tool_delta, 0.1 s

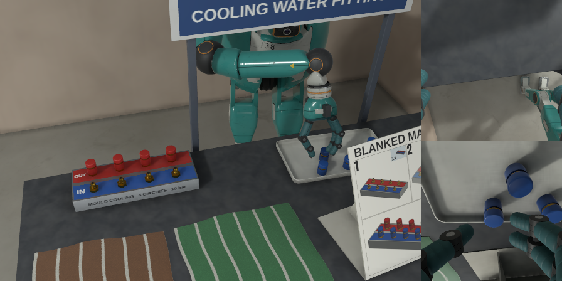R 291 805 920, 11 92 -37, 96 0 26, 37, tips 0 -28 146, 12 27 146, -12 26 147. L 723 611 1133, 1 99 -13, -100 0 -7, 126, tips 0 75 145, 12 -74 147, -12 -74 147. Base. Camera 877, 0 64 77, 100 1 0

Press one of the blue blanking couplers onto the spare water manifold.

R500500503500500500499t500500500i500500500m500500500 L500500500
